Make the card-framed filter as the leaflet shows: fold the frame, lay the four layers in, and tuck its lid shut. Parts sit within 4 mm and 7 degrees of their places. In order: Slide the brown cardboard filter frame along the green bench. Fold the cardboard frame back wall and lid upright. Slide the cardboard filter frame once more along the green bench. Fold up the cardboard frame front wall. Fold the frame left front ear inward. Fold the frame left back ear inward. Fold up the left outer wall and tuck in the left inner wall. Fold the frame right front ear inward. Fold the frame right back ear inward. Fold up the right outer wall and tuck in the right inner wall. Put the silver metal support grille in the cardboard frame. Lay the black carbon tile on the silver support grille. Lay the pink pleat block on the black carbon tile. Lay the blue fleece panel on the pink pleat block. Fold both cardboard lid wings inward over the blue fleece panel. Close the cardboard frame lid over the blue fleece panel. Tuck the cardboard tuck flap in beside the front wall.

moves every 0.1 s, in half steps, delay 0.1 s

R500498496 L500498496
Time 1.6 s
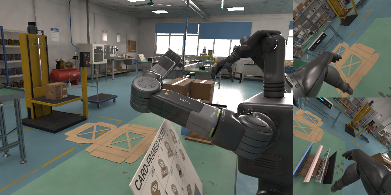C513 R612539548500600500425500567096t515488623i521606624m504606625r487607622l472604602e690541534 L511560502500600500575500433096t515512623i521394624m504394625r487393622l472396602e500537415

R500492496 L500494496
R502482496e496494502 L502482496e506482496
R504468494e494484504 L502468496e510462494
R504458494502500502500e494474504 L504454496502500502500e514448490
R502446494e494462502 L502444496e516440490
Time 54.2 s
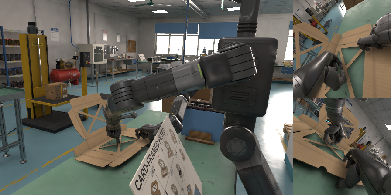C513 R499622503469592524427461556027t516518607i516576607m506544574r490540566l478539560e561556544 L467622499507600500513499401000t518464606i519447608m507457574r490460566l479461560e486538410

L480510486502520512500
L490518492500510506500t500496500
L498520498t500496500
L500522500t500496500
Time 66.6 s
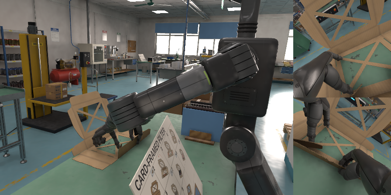C513 R491622504508598483414516548000t515539623i524549623m505551622r490542556l479541551e562544553 L459617484515598515593491464096t515511623i523399626m507394625r490460566l479461560e488546392

L506498502t500501500
hold
hold
hold
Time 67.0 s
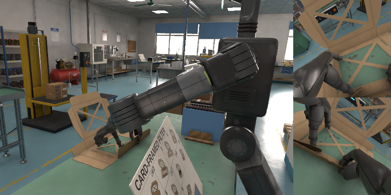C513 R491622504508598483414516548000t515539623i524549623m505551622r490542556l479541551e562544553 L459617484516597516593491465096t515512623i523399626m507394625r490460566l479461560e489546392

L478470480496506504500
L456442460492512508500
L436434440492516508500
L434452432494518504500
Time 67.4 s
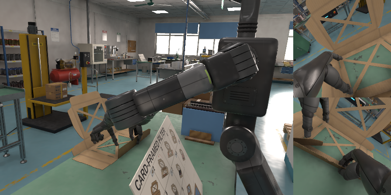C513 R491622504508598483414516548000t515539623i524549623m505551622r490542556l479541551e562544553 L454611479513598512591493460096t515512623i523399626m507394625r490460566l479461560e487543389

L426470426496518502500
L420482434498518502500e494466464
L412494460498518500500
L410504490498518498500
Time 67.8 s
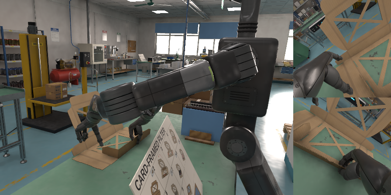C513 R491622504508598483414516549000t515539623i524549623m505551622r490542556l479541551e562544554 L437606465513599508585493448096t515512623i523399626m507394625r490460566l479461560e485534381

L430522508500514498500
L458540510500508502500
L486552502502504504500
L506550496
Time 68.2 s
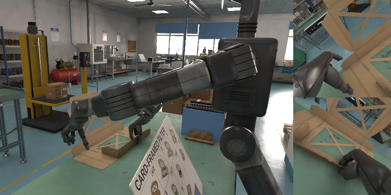C513 R491622504508598483414516548000t515539623i524549623m505551622r490542556l479541551e562544554 L426612466514599507581492443096t515512623i523399626m507394625r490460566l479461560e485537390

L530534486502500506500
L548514482502498506500
L562500486502498506500i501495498e506496444
L568492496500496504500i501494498e504496460
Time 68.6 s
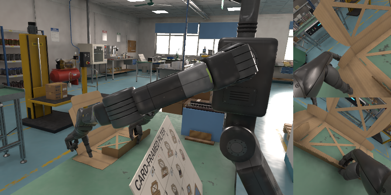C513 R491622504508598483414516548000t515539623i524549623m505551622r490542556l479541551e562544554 L434617464511599509582496443096t515512623i523398626m507394625r490460566l479461560e486539383

L568492514496492504500i501494498
L564492526494490504500i501494498
L556494540494488502500
L548494548496488502500
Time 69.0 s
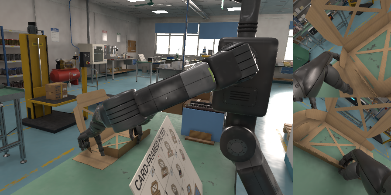C513 R491622504508598483414516548000t515539623i524549623m505551622r490542556l479541551e562544553 L446616467507600506586497448096t515512623i524392623m507394625r490460566l479461560e487541381

L542496558500490500500
L536498560502492500500i500501500
L526500558502494498500e500510548
L520500558504496498500i501501500
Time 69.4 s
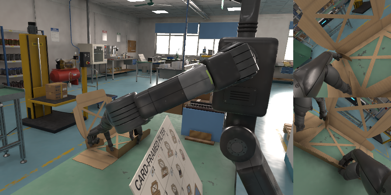C513 R491622504508598483414516548000t515539623i524549623m505551622r490542556l479541551e562544553 L452616479507599507589497454096t515512623i524393623m507394625r490460566l479461560e488544389

L512500552506498498500i501501500
L510502544506500496500i501501501
L506500526i500501501
hold
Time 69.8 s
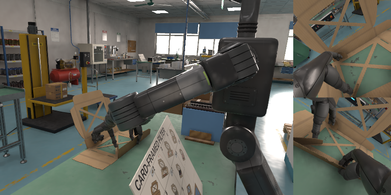C513 R491622504508598483414516548000t515539623i524549623m505551622r490542556l479541551e562544553 L454616487510599511589496454096t515512623i524394624m507394625r490460566l479461560e488546396

hold
hold
hold
L490496466496500500500
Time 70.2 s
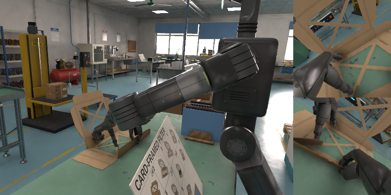C513 R491622504508598483414516548000t515539623i524549623m505551622r490542556l479541551e562544553 L454616488510599511589496454096t515512623i524395624m507394625r490460566l479461560e488546396

L478492432490502500500
L464486408486510498500e486464438
L460484410486520494500t500493501i499503501m500503500e486456444
L462486422486526494500t500487501i499508501m500509500e488458454
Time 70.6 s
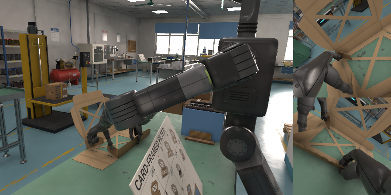C513 R491622504508598483414516548000t515539623i524549623m505551622r490542556l479541551e562544553 L448614472511599502586492449096t515511623i524395625m507395625r490460566l479461560e486540386

L470488436488530496500t500484501i500512501m500513500
L484490456490534502500t500487500i500511500m500513500
L492490470492538508500t500494500i500510499m500512500
L500492482492540514500t500495500i500508499m500505500
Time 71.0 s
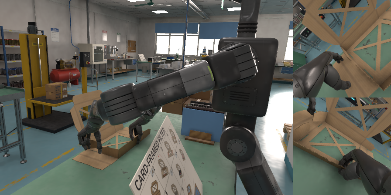C513 R491622504508598483414516548000t515539623i524549623m505551622r490542556l479541551e562544554 L444613463511599494575488435071t515495624i524409626m506409625r490460566l479461560e485536381

L502494484492538514500i500504500m500505500
L504496484492538514500t500491500i500502501
L502494486492538512500t501479498i500508500m500510499r500500497l500500498
L502496484492538510500t500501500i500501500m500501500r500499500l500499500
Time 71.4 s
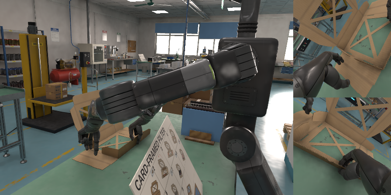C513 R491622504508598483414516548000t515539623i524549623m505551622r490542556l479541551e562544554 L444612459498599486554490416052t516483624i523417626m506417625r490460565l479461559e485533377

L502496486492538508500r500500501l500500501
L504498486496538506500l500500501
L504498488498538506500i500499500e498486490
L504500486500536502500
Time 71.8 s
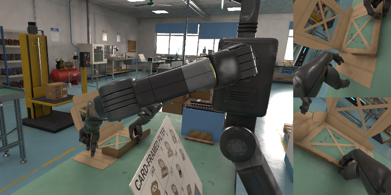C513 R491622504508598483414516548000t515539623i524549623m505551622r490542556l479541551e562544554 L444611457491598485534489407059t515490624i524416626m506416625r490460566l479461560e485532376

L502500488502536500500
L504502488506536498500
L504502490510536496500
L504504490514536492500
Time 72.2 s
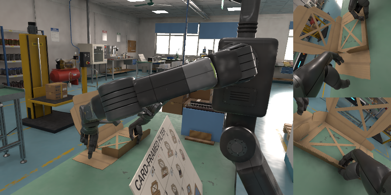C513 R491622504508598483414516548000t515539623i524549623m505551622r490542556l479541551e562544554 L444612454487599491508492401060t515491624i524416626m506416625r490460566l479461560e486532373

L502504490516534490500
L504506492520534488500
L504508492522532486500
L504510492526532484500
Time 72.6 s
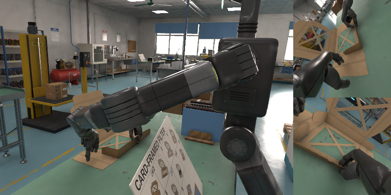C513 R491622504508598483414516548000t515539623i524549623m505551622r490542556l479541551e562544554 L445613453493600503488502401060t515491624i524416626m506416625r490460566l479461560e488537372

L504510492526530482500
L502510492528530482500
L502510492528530484500
L502510490526528488500
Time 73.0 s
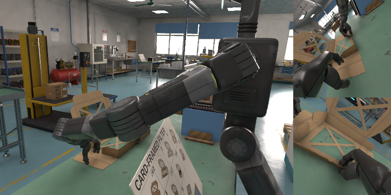C513 R491622504508598483414516549000t515539623i524549623m505551622r490542556l479541551e562544554 L446616452509597523468525409060t515491624i524416626m506416625r490460566l479461560e490547382

L502510490524526492500
L504506492518518496500
hold
hold
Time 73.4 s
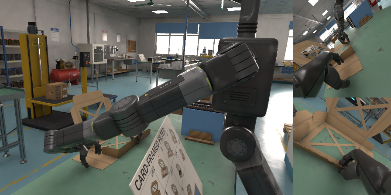C513 R491622504508598483414516548000t515539623i524549623m505551622r490542556l479541551e562544554 L446617451517592534458538418060t515491624i524416626m506416625r490460566l479461560e490549395

hold
hold
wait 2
L500498502
hold
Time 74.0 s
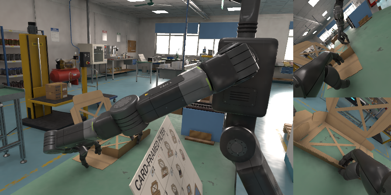C513 R491622504508598483414516548000t515539623i524549623m505551622r490542556l479541551e562544554 L446617451517593534458538417060t515491624i524416626m506416625r490460566l479461560e490548396

hold
hold
R512502498498500492500e494490500 L504500502
R510484498496500488500
R504472500494500484500 L504502504500502500500
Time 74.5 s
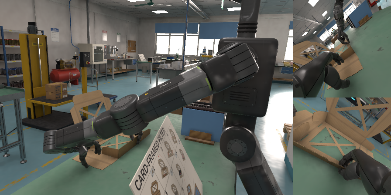C513 R492622504511598482414519548000t515540623i524550624m505552623r490542556l479541551e561542554 L446617451517593534458538417060t515491624i524416626m506416625r490460566l479461560e490548397

R496466502492500484500 L506500504
R494468504490500484500 L508500504
R494468504490500484500 L506500502
R496468504492500484500 L506500502
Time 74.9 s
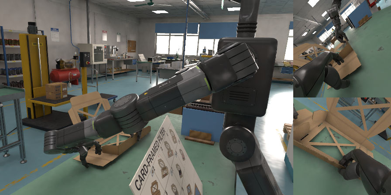C513 R492617504520595478417528547000t515540623i524550624m505552623r490542556l479541551e559539554 L446618452517593534457538418060t515491624i524416626m506416625r490460566l479461560e490548398

R496470504492500486500 L506500506
R498480502494500490500 L512500512
L516498522
L518498526
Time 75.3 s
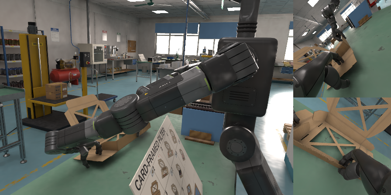C513 R491612504529592473420539545000t515540623i524550624m505552623r490542556l479541551e557536554 L447618453517593534457538418060t515491624i523416626m506416625r490460566l479461560e490549397

R502500500 L518498528
R504506500502500506500 L514498518
R506514498506500510500
R508520498506500512500e504508500
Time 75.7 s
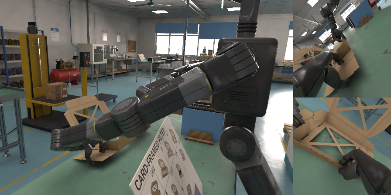C513 R491612504527593474419537546000t515540623i524550624m505552623r490542556l479541551e558537554 L450618458517593533458537418061t515491624i523416626m506416625r490460566l479461560e491550395

R508522496506500512500 Lt500499500
R508522498506500512500
R508520496506500514500
R508522498506500514500
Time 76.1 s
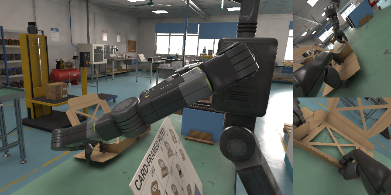C513 R492616504521595477417529547000t515540623i524550624m505552623r490542556l479541551e559538554 L450618458517593533457537418061t515491624i523416626m506416625r490460566l479461560e491550395

R508522498506500512500 Lt500499500
R508530496506500510500i495485492m499486491r499501500l500501500
R506534496506500510500
R506528498 Lt500498501
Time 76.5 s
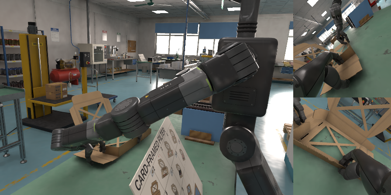C513 R493622504511598482414519548000t515540623i524550624m507551623r490543556l478541551e561543554 L450618458517593533457537418060t515491624i523416626m506416625r490460566l479461560e491550395

R506520498i496488494m498488494
hold
Lt501498500
hold
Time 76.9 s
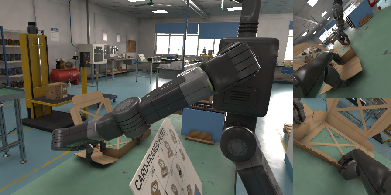C513 R492622504509598483414516549000t515538624i527548623m506550622r490543556l478542551e561543554 L450618457517593534457538418060t515491625i523416626m506416625r490460566l479461560e491550396

hold
hold
L500480516498502498500
L502462532
L504448542e488478484
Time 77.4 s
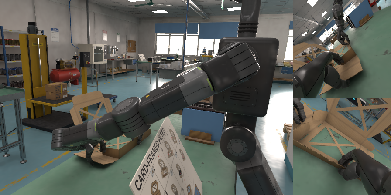C513 R492622504509598483414516548000t515538624i526548623m506550622r490543556l478542551e561543554 L450616459518593533457537418060t515491625i523416626m506416625r490460566l479461560e490549396

L510448538e488478472
L516450538498500502500t499497499
L520454540496500502500
L524460546494500504500
